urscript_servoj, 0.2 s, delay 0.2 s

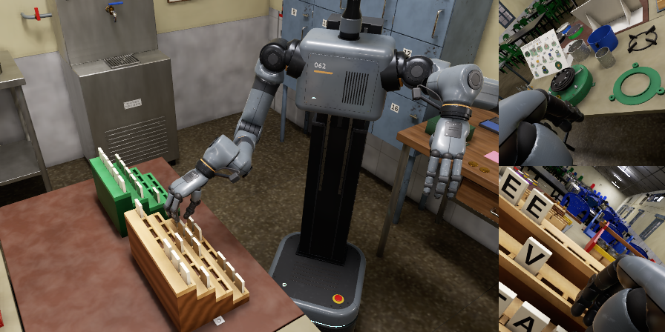R joints 6 17 -9 106 -22 -75 52, 588 -346 141, 21 -16 -96, 77 -58 26, 16, tips 17 31 123, 25 63 125, 6 63 124, -13 40 67. L joints 27 82 -7 133 69 -84 51, 519 277 380, 0 0 -100, -100 0 0, 96, tips 17 13 122, 29 -106 123, 6 -107 125, -18 -107 121. Torso joints 711. Camera 1431 130 954, -79 -26 -56, -32 95 1
servoj([0.1134, 0.2899, -0.1579, 1.8466, -0.3860, -1.3076, 0.8992]) # right
rq_move(212) # right
set_thumb([0.017, 0.031, 0.123]) # right
set_index([0.025, 0.063, 0.125]) # right
set_middle([0.006, 0.063, 0.124]) # right
set_ring([-0.013, 0.040, 0.067]) # right
servoj([0.4688, 1.4326, -0.1217, 2.3145, 1.2127, -1.4738, 0.8906]) # left
rq_move(0) # left
set_thumb([0.017, 0.013, 0.122]) # left
set_index([0.029, -0.106, 0.123]) # left
set_middle([0.006, -0.107, 0.125]) # left
set_ring([-0.018, -0.107, 0.121]) # left
set_torso([0.711])

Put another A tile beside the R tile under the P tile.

servoj([0.2044, 0.2440, -0.2174, 1.7351, -0.4426, -1.3150, 0.9571]) # right
set_index([0.024, 0.063, 0.125]) # right
set_middle([0.006, 0.062, 0.124]) # right
servoj([0.4666, 1.4323, -0.1216, 2.3163, 1.2113, -1.4726, 0.8919]) # left
set_torso([0.712])
